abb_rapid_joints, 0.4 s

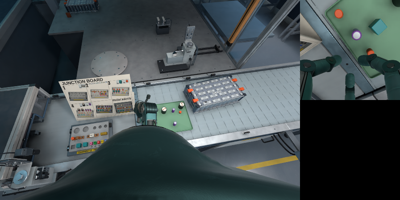R joints 4 -3 110 24 -74 145, 415 19 82, 0 2 -100, -86 -52 -1, 35, tips 0 -26 152, 22 13 152, -22 13 152. Torso joints 827. Base. Camera 96 -5 855, 50 -4 -87, -8 -100 0
MoveAbsJ [4.4,-3.4,110.4,23.6,-73.9,145.0], vmax, fine, tool0;
g_MoveTo 35.1;
Set_thumb [0.0,-26.5,152.2];
Set_index [22.1,12.7,151.9];
Set_middle [-22.1,12.8,152.1];
Set_torso [827.3];
Set_base [0.0,0.0,0.0];

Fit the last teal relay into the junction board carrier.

MoveAbsJ [13.7,1.1,105.5,22.4,-73.1,145.3], vmax, fine, tool0;
g_MoveTo 35.5;
Set_thumb [0.0,-25.7,152.1];
Set_index [22.4,12.8,152.0];
Set_middle [-21.8,12.7,152.0];
